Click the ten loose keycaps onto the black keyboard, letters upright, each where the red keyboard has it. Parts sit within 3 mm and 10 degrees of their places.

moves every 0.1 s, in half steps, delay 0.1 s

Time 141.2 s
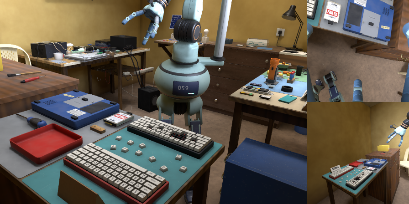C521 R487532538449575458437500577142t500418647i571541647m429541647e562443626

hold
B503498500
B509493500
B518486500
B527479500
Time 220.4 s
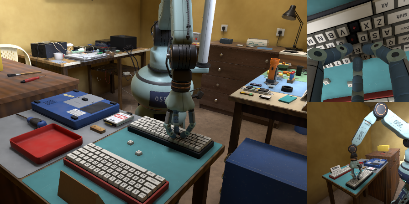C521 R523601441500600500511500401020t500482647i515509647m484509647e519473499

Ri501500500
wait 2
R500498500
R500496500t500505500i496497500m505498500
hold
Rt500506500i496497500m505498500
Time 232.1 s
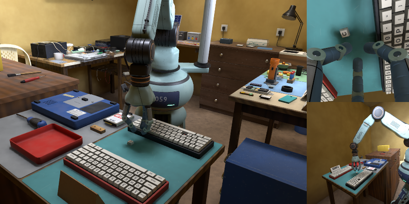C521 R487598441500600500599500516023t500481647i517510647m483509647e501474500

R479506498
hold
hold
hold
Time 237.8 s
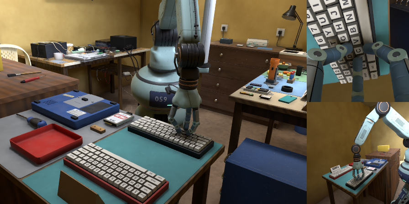C521 R529600448500600500599500516020t500482647i516509647m484509647e523470502

Rt500506500m505497500
Rt500506500i495498500m505497500
Rt500506500i495498500m505497500
Rt500506500i495498500m505497500
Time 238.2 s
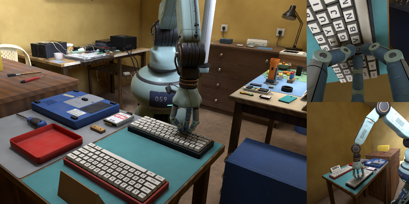C521 R529600448500600500599500516006t500490647i510506647m490506647e523470502

Rt500505500i495497500m505497500
R500504500i495497499m504497499
R500508502t500506497i495496497m506496496
R500512502i494496497m507496496
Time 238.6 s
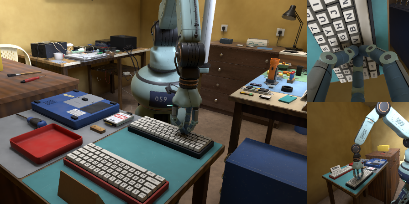C521 R529600448500600500599500516000t500493648i507505648m493504648e523470502

R500516502t500506497i494496496
R500518500t500506497m508495496
R500522500
hold
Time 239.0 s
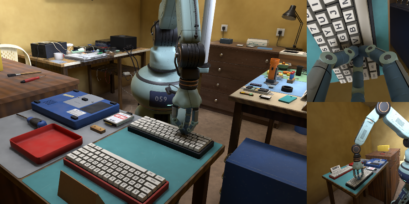C521 R529601447500600499599500516000t500494647i507504647m494504647e523471501

hold
R500504502t500499501i499499500m501499500
R500486502t500469507i525514507m475514507
R501464504498506500500t500439504i554531503m446531503
R503448507494512501500t500432498i560534498m439535498
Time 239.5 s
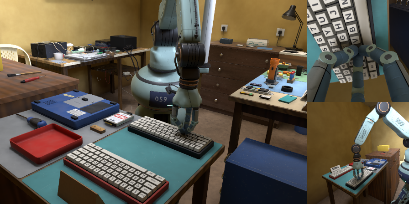C521 R529599448500600500599500515027t500477652i518511651m483510652e522468504

R506440511488520502500t500453492m456525493
R509436515484530503500m479512493
R510436521482540503500t500493497
R511442524478544502500
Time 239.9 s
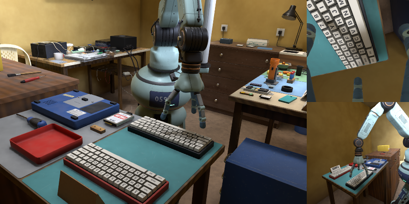C521 R531585450497599490600502497142t500419647i569540648m431540648e523458516

R513448524475546499500i501501499
R513452524475546497500
R511458524477544496500
R513462524477544494500
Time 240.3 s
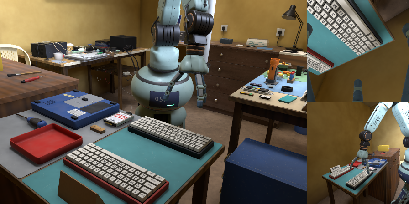C521 R533574455492596473593497463142t500418646i570541647m429541647e523450531

R512470522474544493500
R510474522474544491500
R510480521475538488500
R510484519480532490500
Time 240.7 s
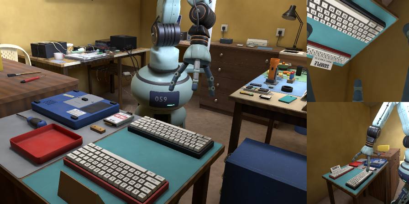C521 R535567460487590459576482438142t500418646i571541647m429541647e522446541

R507490513486522492500
R503496506491512496500
R500498502496506499500
hold
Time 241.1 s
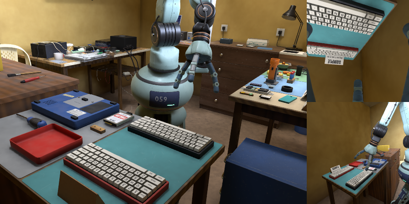C521 R537565462485586452566472430142t500418646i571541647m429541647e522445543

hold
hold
hold
hold
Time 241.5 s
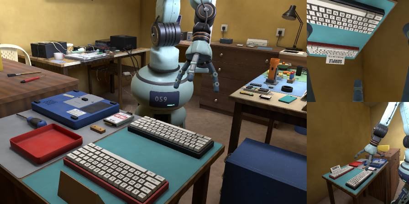C521 R537565462485586452566472430142t500418646i571541647m429541647e522445543

hold
hold
hold
hold
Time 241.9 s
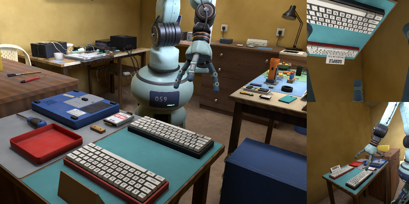C521 R537565462485586452566472430142t500418646i571541647m429541647e522445543

done
